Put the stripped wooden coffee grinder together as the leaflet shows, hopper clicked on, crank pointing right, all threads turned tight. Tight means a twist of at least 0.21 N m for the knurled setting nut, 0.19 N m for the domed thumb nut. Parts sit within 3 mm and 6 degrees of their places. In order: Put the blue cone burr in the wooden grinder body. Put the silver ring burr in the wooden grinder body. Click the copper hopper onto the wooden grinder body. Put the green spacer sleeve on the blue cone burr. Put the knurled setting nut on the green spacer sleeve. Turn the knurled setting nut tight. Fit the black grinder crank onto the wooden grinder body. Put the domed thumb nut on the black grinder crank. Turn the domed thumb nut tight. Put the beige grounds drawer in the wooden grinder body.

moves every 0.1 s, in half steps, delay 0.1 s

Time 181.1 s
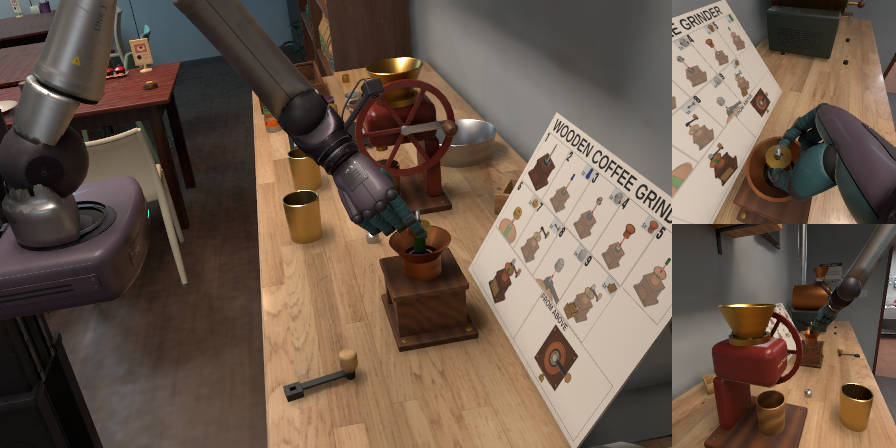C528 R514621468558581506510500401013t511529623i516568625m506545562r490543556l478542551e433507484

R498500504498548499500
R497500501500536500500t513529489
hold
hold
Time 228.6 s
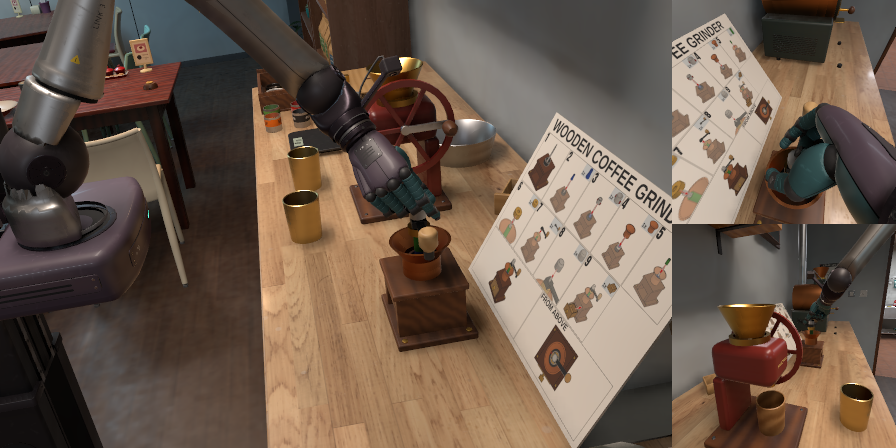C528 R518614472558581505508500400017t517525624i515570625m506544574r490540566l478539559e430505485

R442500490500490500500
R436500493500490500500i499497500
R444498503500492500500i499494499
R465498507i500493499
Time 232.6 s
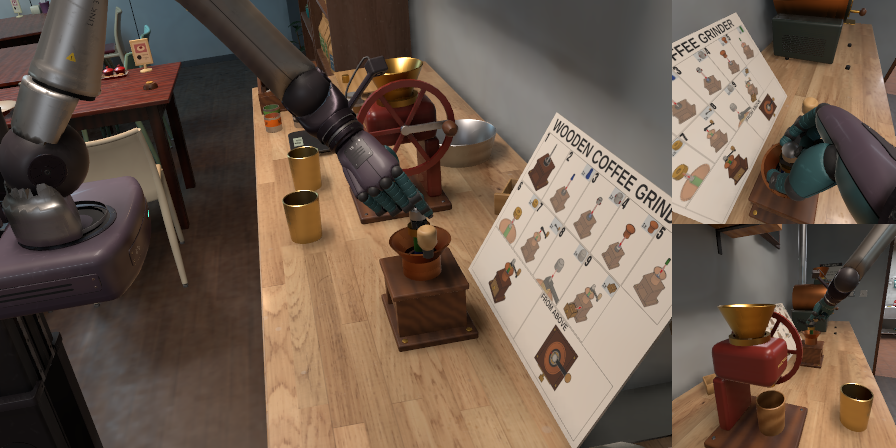C528 R514615471558581509515500401020t515524624i516575626m506544574r490540566l478539559e427503484

R445498496i499493499
R472498467i500492499
R495500432i500498500
R504500432
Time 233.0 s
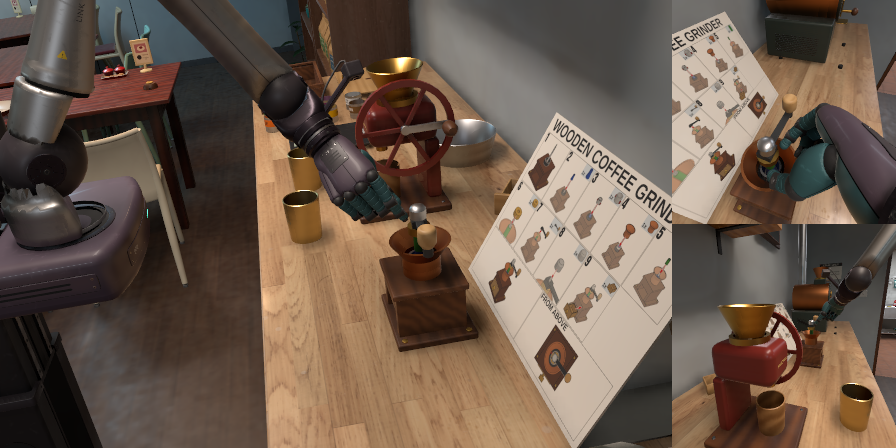C528 R508614467558581509515500401017t515524624i515569625m507544574r490540566l478539559e424501483

R502500458i500501500
hold
hold
hold
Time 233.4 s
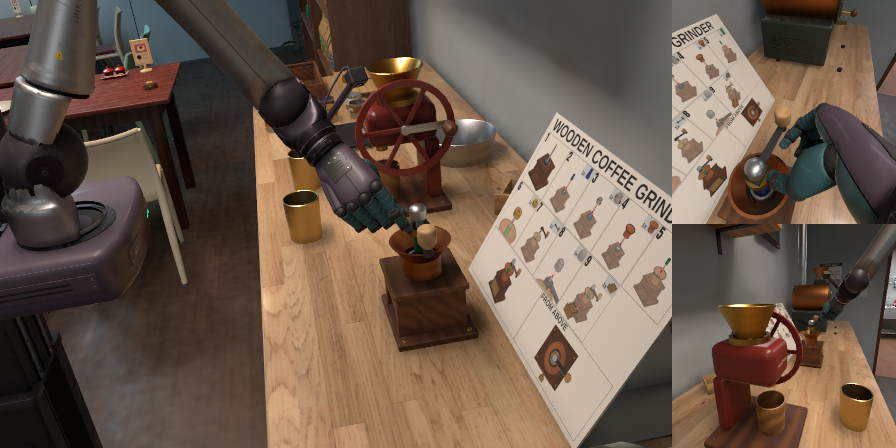C528 R508615462558581509515500401018t515524624i515569625m507544574r490540566l478539559e424501481

R509498505
R522498509
R541500512
R553500510
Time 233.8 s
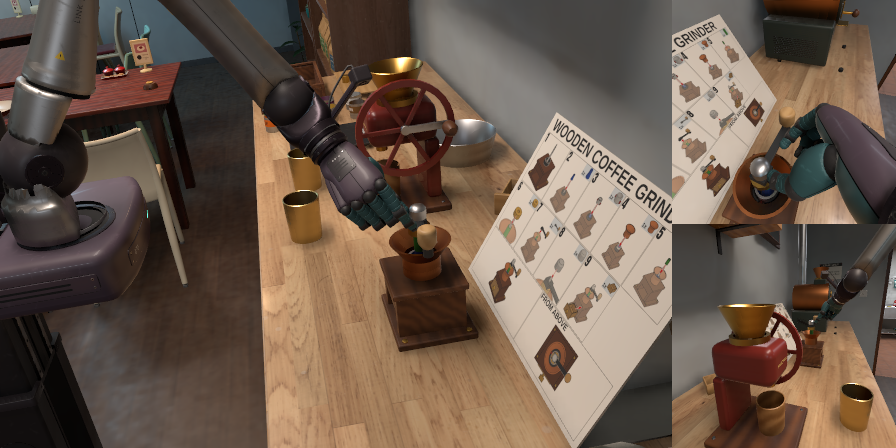C528 R511614463558581509515500401017t512524624i515569625m507544574r490540566l478539559e426502482

R556500505
R554502501t508502501
R531502527t509507500e517514520
R503500558t505508499
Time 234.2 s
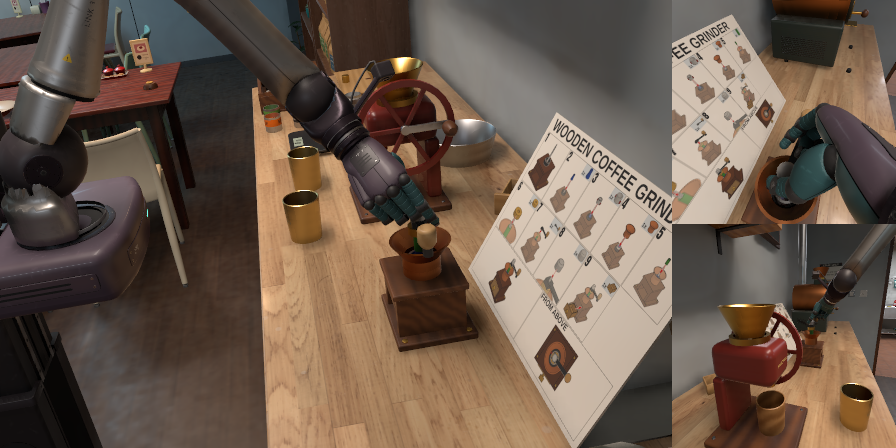C528 R519615465558581509515500401021t515520625i515569625m507544574r490540566l478539559e429504482

R481498558t501503499
R468498526t498500500
R454498496
R443500488
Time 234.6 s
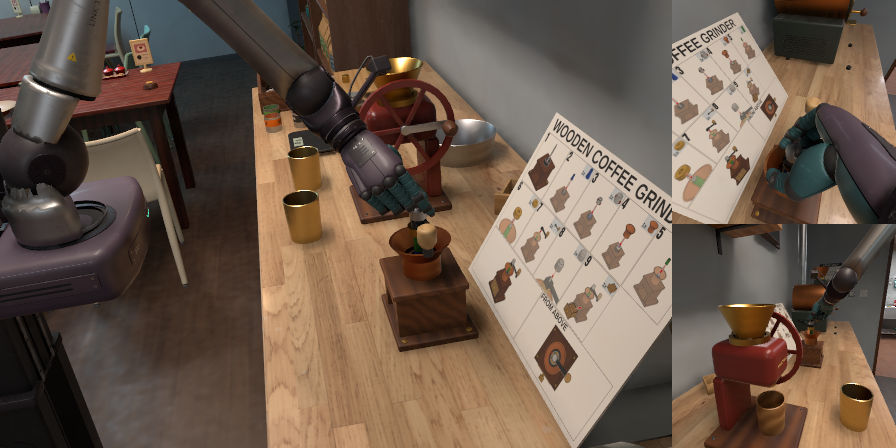C528 R516614472558581509515500401019t516524624i516572626m506544574r490540566l478539559e428504485

R438500493
R445498496i499494499
R471498469i500493499
R496500435i500498500
